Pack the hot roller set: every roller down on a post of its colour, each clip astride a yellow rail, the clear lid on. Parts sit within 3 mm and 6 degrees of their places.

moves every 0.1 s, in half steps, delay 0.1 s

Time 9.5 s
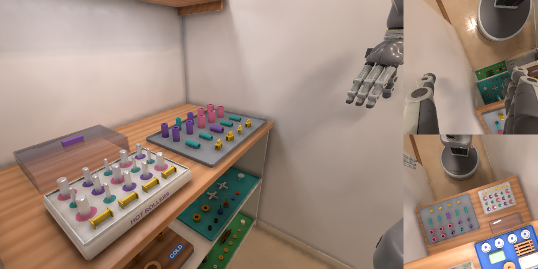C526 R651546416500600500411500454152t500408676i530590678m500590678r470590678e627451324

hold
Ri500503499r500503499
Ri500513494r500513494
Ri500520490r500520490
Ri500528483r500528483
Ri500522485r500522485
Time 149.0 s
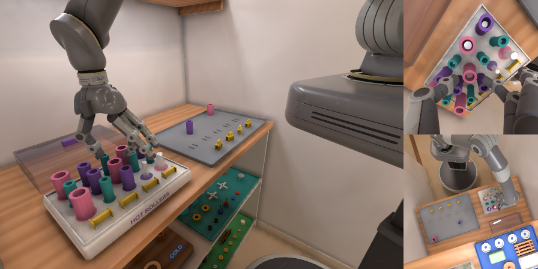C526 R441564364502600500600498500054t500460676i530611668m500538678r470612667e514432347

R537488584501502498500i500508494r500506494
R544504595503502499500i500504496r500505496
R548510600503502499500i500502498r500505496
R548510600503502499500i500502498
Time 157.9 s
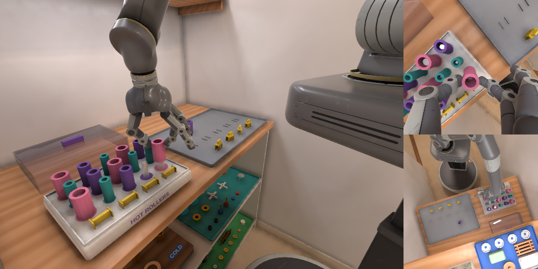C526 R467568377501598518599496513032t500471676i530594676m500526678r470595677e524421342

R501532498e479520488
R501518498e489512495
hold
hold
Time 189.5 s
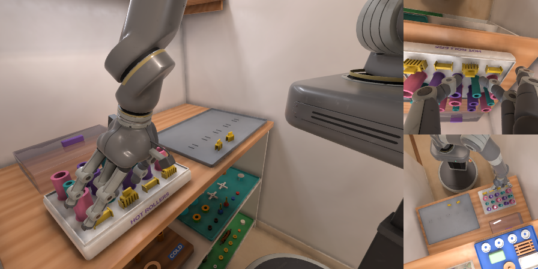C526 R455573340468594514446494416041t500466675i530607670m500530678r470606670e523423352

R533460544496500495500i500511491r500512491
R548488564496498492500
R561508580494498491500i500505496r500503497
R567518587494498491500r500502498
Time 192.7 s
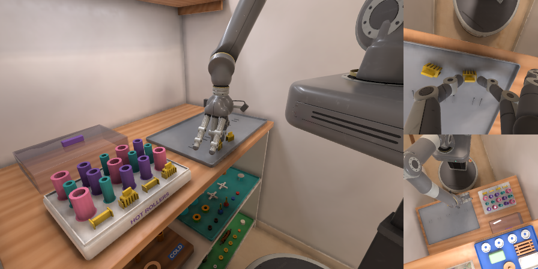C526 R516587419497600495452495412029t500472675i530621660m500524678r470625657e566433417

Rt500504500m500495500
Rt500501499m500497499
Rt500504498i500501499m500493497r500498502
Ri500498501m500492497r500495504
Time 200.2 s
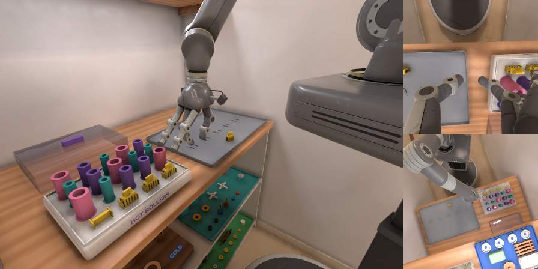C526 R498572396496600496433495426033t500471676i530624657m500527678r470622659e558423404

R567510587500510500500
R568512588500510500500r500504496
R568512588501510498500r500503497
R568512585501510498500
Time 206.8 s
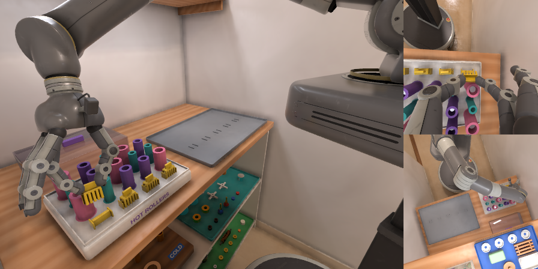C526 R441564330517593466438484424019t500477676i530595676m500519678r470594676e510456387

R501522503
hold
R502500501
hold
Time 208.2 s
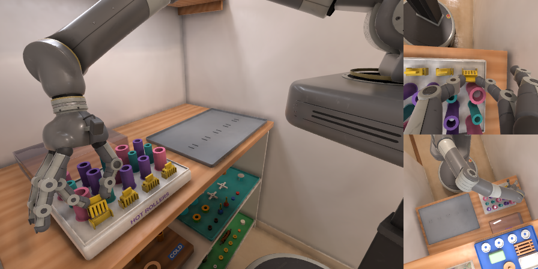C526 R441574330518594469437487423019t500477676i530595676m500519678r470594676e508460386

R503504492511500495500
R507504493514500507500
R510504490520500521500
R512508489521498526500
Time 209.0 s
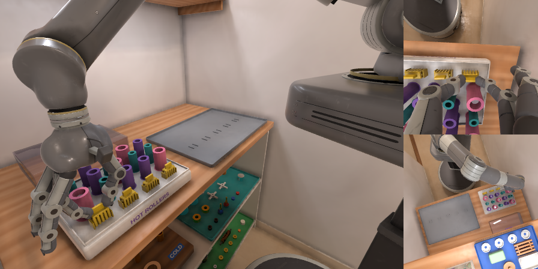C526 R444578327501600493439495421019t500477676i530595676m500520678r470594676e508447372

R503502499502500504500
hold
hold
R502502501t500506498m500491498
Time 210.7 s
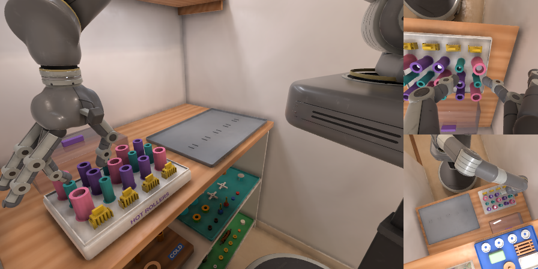C526 R434561341492600500439495421051t500462676i530622659m500536678r470621660e515438375

R433500588506500509500
R436500590506502509500
R435500589508502510500
R435502589508500510500
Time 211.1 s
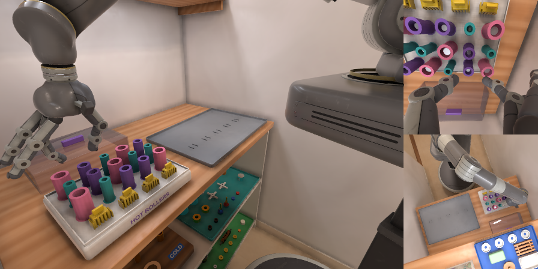C526 R419561360487599504439495421051t500462676i530624657m500536678r470624657e512445379

R434502586506500509500
R435500589506500509500e482552516
R435500589508500510500e483554515
R436502587508502510500
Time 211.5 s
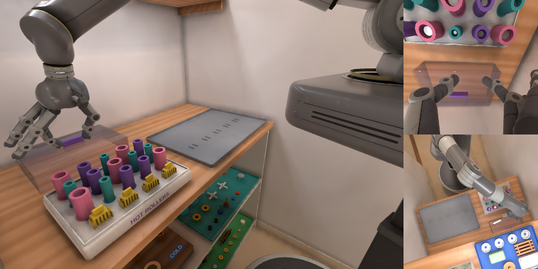C526 R404562379481598508439495421051t500462676i530624657m500536678r470624657e508455382

R437502583508502510500
R440504578508500510500
R453506562
R466506542504500505500
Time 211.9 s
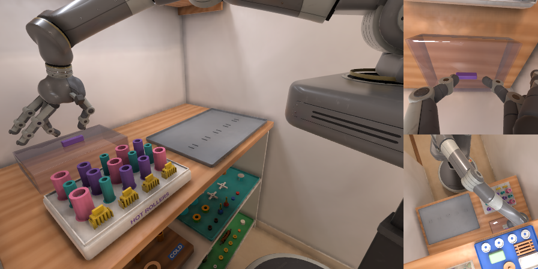C526 R392562396476596513439495421051t500461676i530624657m500536678r470624657e503470382

R481504521
R491504506
R497502501
hold
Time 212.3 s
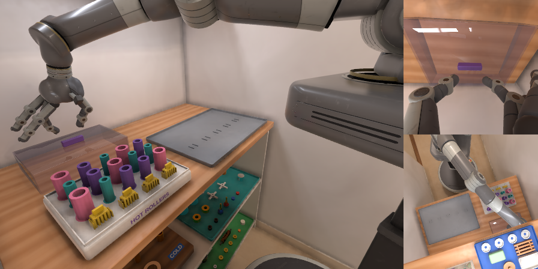C526 R385563404473595514439495421051t500461676i530624657m500536678r470624657e500479379

hold
hold
R500512500501500503500t500491500m500509500
R503526499t500487500m500513500
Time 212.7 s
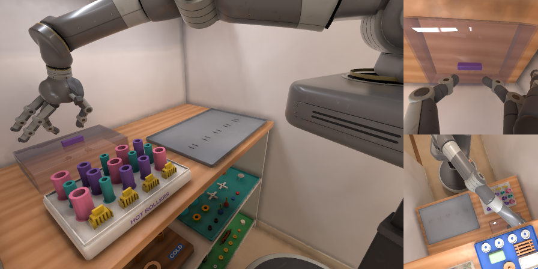C526 R385563404473595515439495421051t500461676i530624657m500536678r470624657e500479379

R503538499
R500544500
R498538499
R500526500
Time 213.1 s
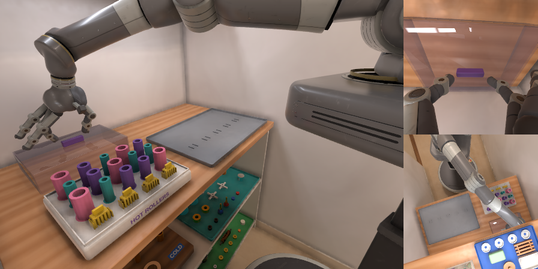C526 R385571404472595515439494421075t500450676i530624657m500548678r470624657e500482380

hold
R502502501
hold
hold
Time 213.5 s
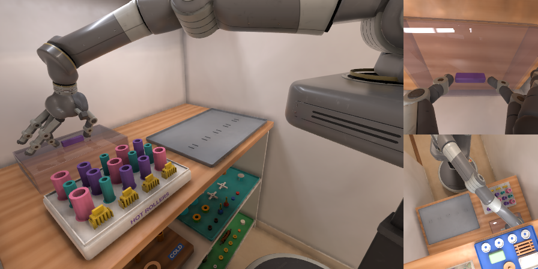C526 R385575404472595515439494421077t500449676i530624657m500549678r470624657e499484380

Rt500504500m500496500
R501502498t500505500m500495500
Rt500505500m500495500
R500500500t500505500m500495500
Rt500505500m500495500
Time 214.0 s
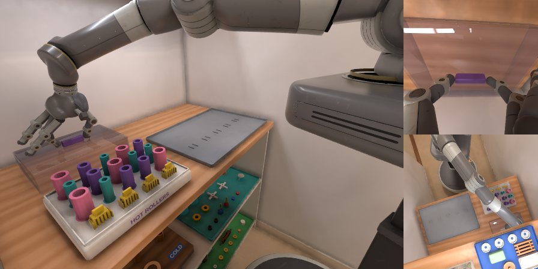C526 R385575404472595515439494421069t500452676i530624657m500545678r470624657e499484380

Rt500501500m500499500
Rt500511499i500497503m500483497r500498502
Rt500522496i500494505m500466491r500496504
Rt500531492i500493506m500456485r500493506
Ri500492506r500492506
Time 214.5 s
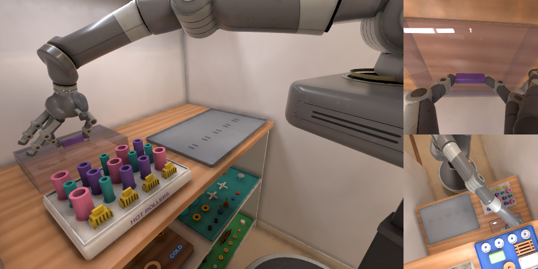C526 R385575404472595515439495421064t500455676i530621660m500542678r470622659e499484380

Rt500532491i500492506m500455484r500492506
Ri500492506r500492506
Rt500531492i500492505r500492505
R500490500i500492505r500492505
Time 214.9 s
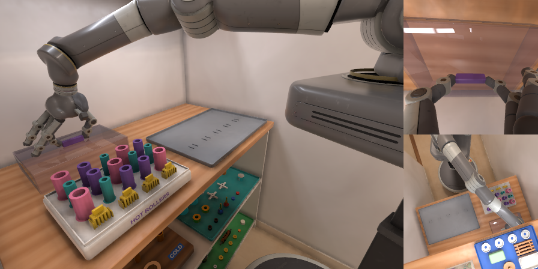C526 R385575404472595515439495421063t500455676i530612666m500542678r470613666e499484380

R500480500i500492505r500492505
R500458500i500492505r500492505
R502440501i500492504r500492504
R502420501i500494503r500491504
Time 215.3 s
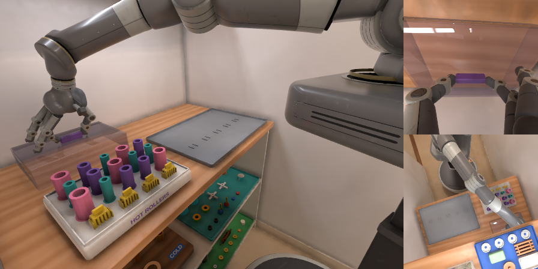C526 R385569404472595515439494421063t500455676i530602673m500542678r470602672e500481380

R504412498
R510418492i500496502r500496502
R520434485e520444514
R535452473e528432519
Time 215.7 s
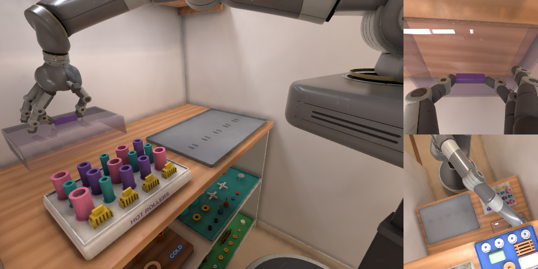C526 R387552402472595515439494421063t500455676i530596676m500542678r470595676e502470380

R549468463499500497500
R564480452
R573488443499500497500
R577492441
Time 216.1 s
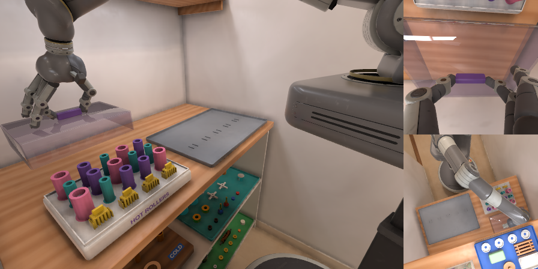C526 R398547394473595515439495421063t500455676i530595677m500542678r470594676e510453384

R577494441499500494500
R577494441
R578492439
R578492439498500496500
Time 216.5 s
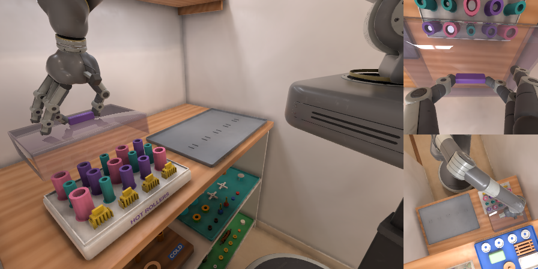C526 R413546382474595515439496421063t500455676i530595677m500542678r470594676e520437382

R578492439499500494500
R575494440e533456484
R574494441498500496500e533460484
R568496450498500496500e528466480
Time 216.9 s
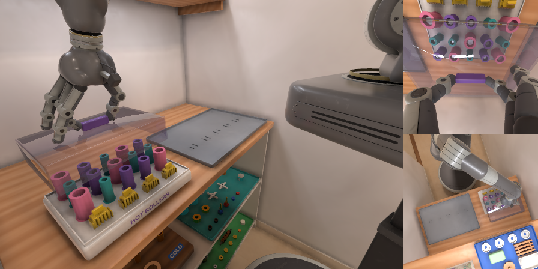C526 R432545367476596515439497421063t500455676i530595677m500542678r470594676e528425378

R556498456e521476480
R539500468499500497500
R523502480
R511502491499500497500
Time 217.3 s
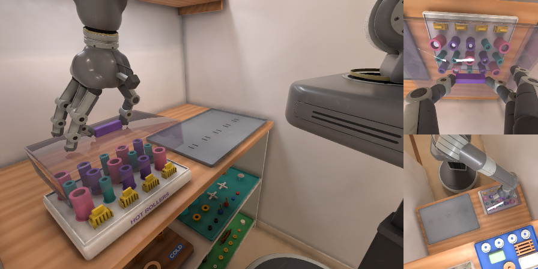C526 R443545359477596514439497421063t500455676i530595677m500542678r470594676e534419374

hold
hold
hold
hold
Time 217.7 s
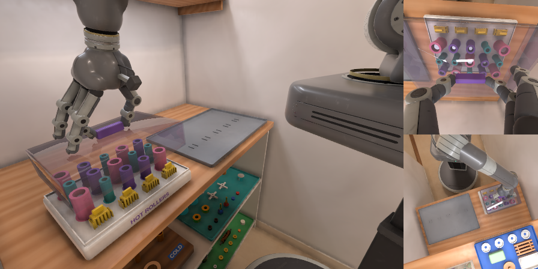C526 R444545359478597514439498421063t500455676i530595677m500542678r470594676e534419373

R500504500
R500514500
R499530502
R499542502
R500548500
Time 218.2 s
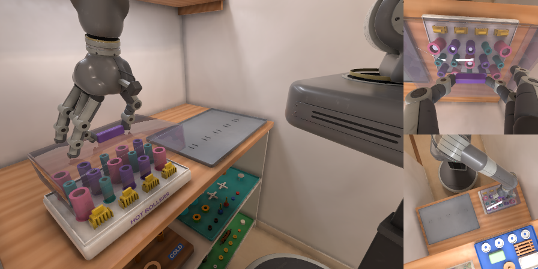C526 R444549359478597514439498421063t500455676i530595677m500542678r470594676e532420374

R501546498
R501538498
R503528499
R500516500
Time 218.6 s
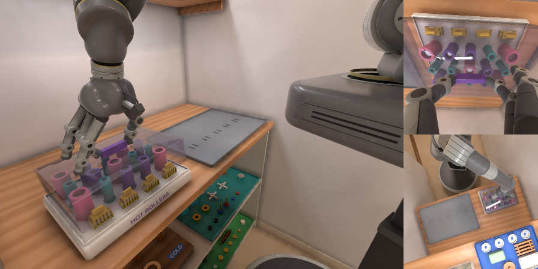C526 R444559359479597514439498421063t500455676i530595677m500542678r470594676e526425374

R497506501
R496502499502498501500
R496502499
R498504499501500503500
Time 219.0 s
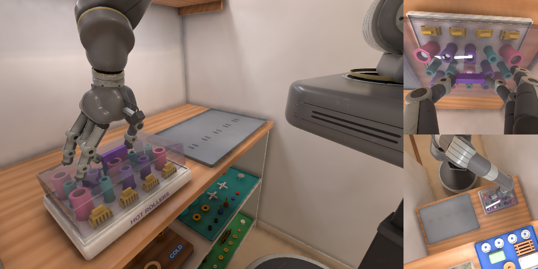C526 R443562359478597514439498421063t500455676i530595677m500542678r470594676e524426373

R499508497501500506500
R504510498502500508500
R504510498502500508500
R503508499
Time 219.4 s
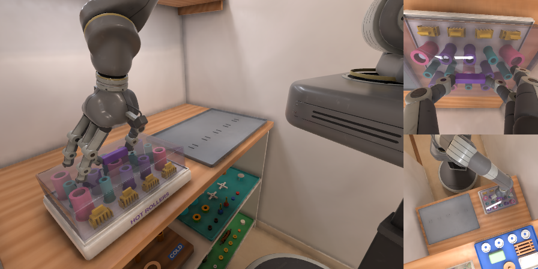C526 R444564358475596515439496421063t500455676i530595677m500541678r470594676e524426372

R503506499501500503500
hold
hold
R499504502t500524495m500465490
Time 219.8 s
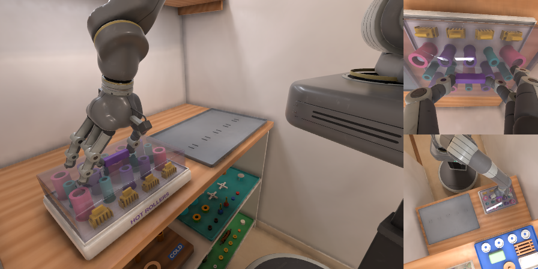C526 R444565358472595515439495421063t500455676i530595677m500542678r470594676e525425370

R499506502t500508499m500488498
Rt500499500m500501500
R497504501t500498500m500502500
R497498501t500497500m500502500
R500488500t500496500m500503500
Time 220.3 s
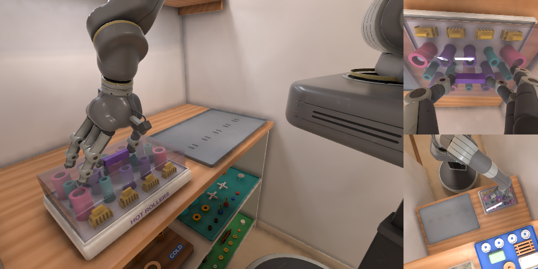C526 R444565358472595516439495421068t500453675i530595677m500544678r470594676e524425370

R501468498t500488500i500515492m500512500r500514493
R505450496t500484500i500519489m500513500r500517491
R508442491t500489500i500519489r500517490
R510442482t500496500i500516489r500516489
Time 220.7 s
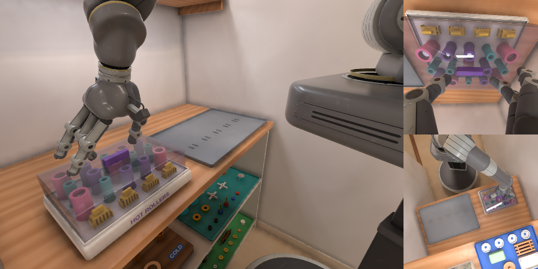C526 R445557358472595515439495421090t500442676i530609669m500555678r470608670e528422370

R513446477i500511491r500513490
R516448472i500507494r500510492
R517450468i500505496
R517452468
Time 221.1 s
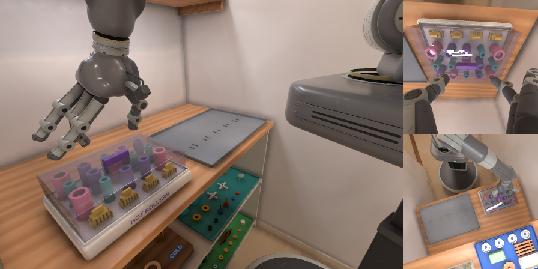C526 R448545352472595515439495421094t500440676i530621661m500557678r470622659e536415368

R516456472r500502499
R515462474
R510474482
R505484489
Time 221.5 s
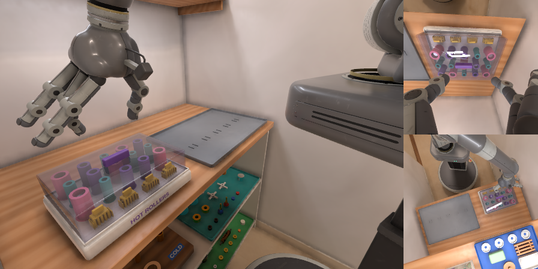C526 R451536346472595515439495421094t500440676i530625657m500557678r470625657e543410364

R502494497
R503498499
hold
hold
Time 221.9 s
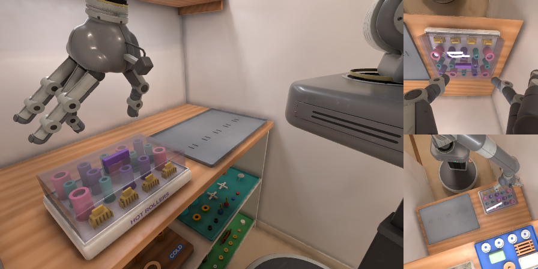C526 R452535345472595515439495421094t500440676i530625657m500557678r470625657e544409363

hold
hold
hold
hold
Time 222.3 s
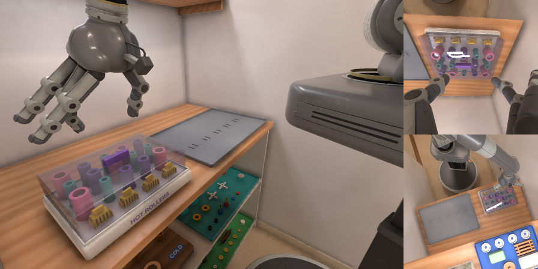C526 R452535345472595515439495421094t500440676i530625657m500557678r470625657e544409363

hold
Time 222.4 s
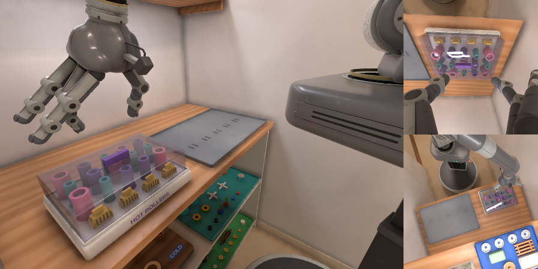C526 R452535345472595515439495421094t500440676i530625657m500557678r470625657e544409363

hold
R500500500
done
